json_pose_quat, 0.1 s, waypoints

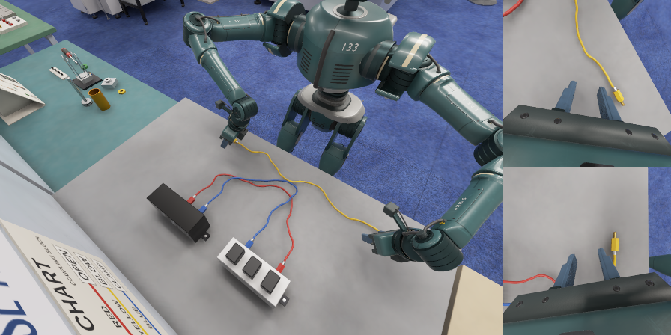R 429 -189 80, 9 -42 -90, -98 -21 0, 40. L 442 390 81, -28 -32 -91, -74 67 -1, 40. Base. Camera 805 258 735, -42 -37 -83, -63 78 -3
{"right": {"position": [0.429, -0.189, 0.080], "rotation": [0.137, 0.761, -0.611, 0.170], "gripper": 0.040}, "left": {"position": [0.442, 0.390, 0.081], "rotation": [0.195, 0.396, -0.893, 0.090], "gripper": 0.040}, "base": [0.000, 0.000, 0.000]}

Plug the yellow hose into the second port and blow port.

{"right": {"position": [0.409, -0.197, 0.072], "rotation": [0.144, 0.735, -0.642, 0.164]}, "left": {"position": [0.425, 0.411, 0.073], "rotation": [0.183, 0.499, -0.840, 0.112]}}
